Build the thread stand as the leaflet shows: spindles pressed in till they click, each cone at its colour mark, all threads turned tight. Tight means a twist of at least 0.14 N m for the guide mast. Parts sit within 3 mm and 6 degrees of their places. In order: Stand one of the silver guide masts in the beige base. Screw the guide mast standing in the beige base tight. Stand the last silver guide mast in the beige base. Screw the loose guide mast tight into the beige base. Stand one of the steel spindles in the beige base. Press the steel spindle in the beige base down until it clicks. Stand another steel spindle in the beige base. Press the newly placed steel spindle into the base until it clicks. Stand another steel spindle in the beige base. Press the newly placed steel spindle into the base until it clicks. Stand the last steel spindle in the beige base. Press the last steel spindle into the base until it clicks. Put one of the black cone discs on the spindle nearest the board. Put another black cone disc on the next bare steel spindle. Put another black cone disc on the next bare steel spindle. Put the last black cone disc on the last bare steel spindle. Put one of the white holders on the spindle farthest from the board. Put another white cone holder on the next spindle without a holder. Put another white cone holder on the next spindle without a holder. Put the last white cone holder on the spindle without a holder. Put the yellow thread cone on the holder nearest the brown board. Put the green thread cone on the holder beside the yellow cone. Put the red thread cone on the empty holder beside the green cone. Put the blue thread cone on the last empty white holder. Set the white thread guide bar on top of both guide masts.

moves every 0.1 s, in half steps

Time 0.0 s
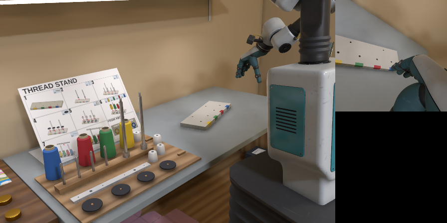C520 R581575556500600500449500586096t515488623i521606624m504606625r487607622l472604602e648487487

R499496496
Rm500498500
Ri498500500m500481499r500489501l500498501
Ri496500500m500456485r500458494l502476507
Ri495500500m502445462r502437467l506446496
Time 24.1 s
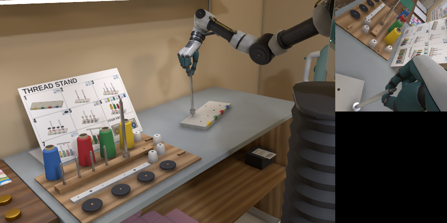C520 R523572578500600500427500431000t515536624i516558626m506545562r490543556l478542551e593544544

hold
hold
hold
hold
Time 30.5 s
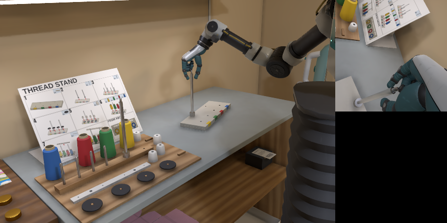C520 R524576578501600501402501482010t515529624i516565625m507543574r490540566l479539560e609557542

R499494498498390501500
R499494496498406501500t500504500i500495500
R498494494498438501500t500504500i500499500
R502494495499472503500t500504500
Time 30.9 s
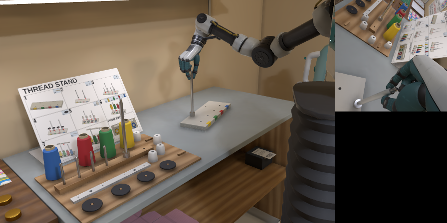C520 R523576578500600500425500434003t515534624i516560626m507543574r490540566l479539560e596547544

R505494496501490502500t499500500i500499500
R506496498500510500500t500504499i501494499m500500499r500500499
R502496499502548499500t501508497i502489497m500500497r500500497l500500498
R502498499500584500500t502513495i503485494l501500497
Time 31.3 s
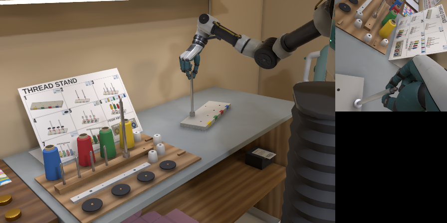C520 R523576579500600500415500448000t515536624i516558626m507544572r490540564l479539558e598548544

R503496497500602500500i502486495m500500497r500500497
R503496497500606500500t502513496m500500497r500500497l501501497
R503496497500612500500t503513496m500500497r500500497
R501496497503616501500i502486495m500500497r500500497l500500498
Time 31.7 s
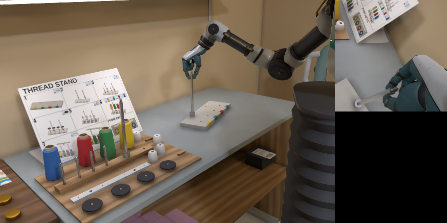C520 R524576579500600499402501518000t514536624i516558625m507544569r490540561l479540555e610559541

R501496497503620501500m500500497r500500497l500500498
R501496497500620500500
R501496497500622500500t504513496m500500497r500501498l500501498
R501496497501620497500
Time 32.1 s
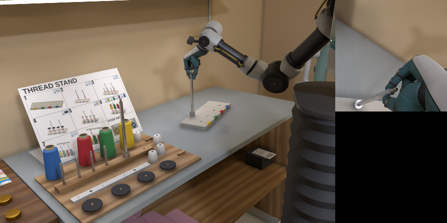C520 R524576579499600499445500584000t514535624i517557625m507544565r490540558l479540553e600568526

R502496495501620497500
R502496495501618497500t503512496i501490496m500501498r500501499l500501499
R500494496501582497500t501505499i500496499m500500499
R500494496501536497500t500499500i500501500m500500501r500500501l500500501
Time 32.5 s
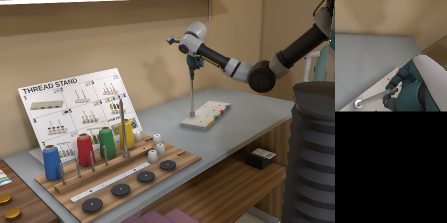C520 R524576578500600500508500600001t513535624i516557625m507544564r490541557l478541552e584564515

R501496497499502498500t500497500i500502500r500499501l500499501
R504496499500490500500t501495500i500504500
R502496499500460500500i500504500
R501496497500422500500t501498500i500504500m500499501r500500501l501500501
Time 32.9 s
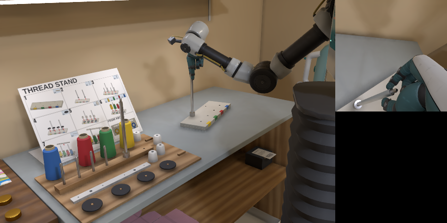C520 R524576579500600500491500600008t514530624i516562625m507544565r491540558l478540553e585565516

R501498497500394500500t501499500i499503500m500500502r500500502l501499502
R501496497500386500500m500498504r499501504l501498503
R501496497500384500500m500500507r500500504l501498503
R499494496500384500500r500500504l500500502
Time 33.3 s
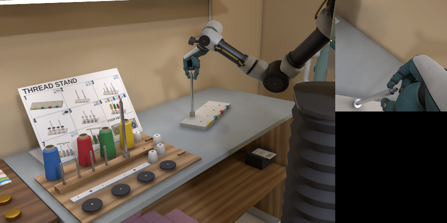C520 R524576579501600500425501567009t514530624i515564625m507543571r490540563l479538556e601568527

R499496496498382501500r500500502l500500502
R499496496498384501500m499500502r500500502
R501496497499386503500r500500502l500500502
R501494497497388503500t501502500i500498500l500501502
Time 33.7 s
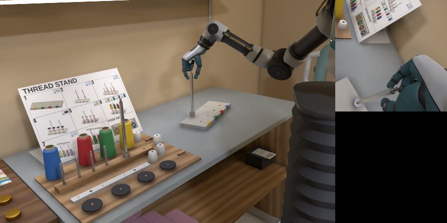C520 R524576579501600501400501496009t514530624i515564625m506543574r490540565l479538558e610559541

R501494497496390501500t500504500i500495500
R499494496498390501500t500504500
R498494494499412503500t500504500i500494500
R500494494498450501500t500504500i500499499
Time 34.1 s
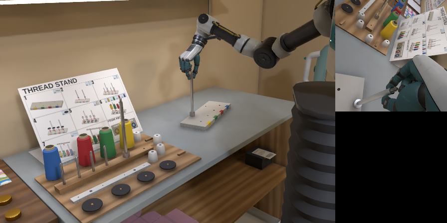C520 R523576579500600500423500436002t515534624i516559626m506543574r490540566l479539559e597548544

R503494497500480500500t500504500
R505496496500492500500t501502499i501495499
R504496499502520499500t501506498i502490498m500500498r500500498l500500498
R501496497502560499500t501504498i501491498m500500497r500500497
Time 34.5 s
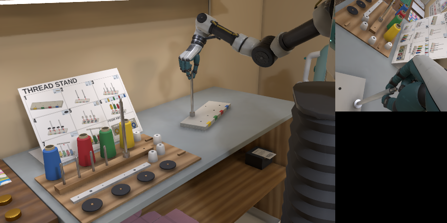C520 R523576579500600500421500439000t515535624i516558626m506543573r490540565l479539558e595547544

R504496499502592499500t501506498i501492498m500500497l501500497
R506496498501606502500t501508497i501491497m500500497r500500497
R506496498501612502500t503510497i502490496m500500497r500500497l501501498
R503496497501616502500t503510497i502488496m500500497l500500498
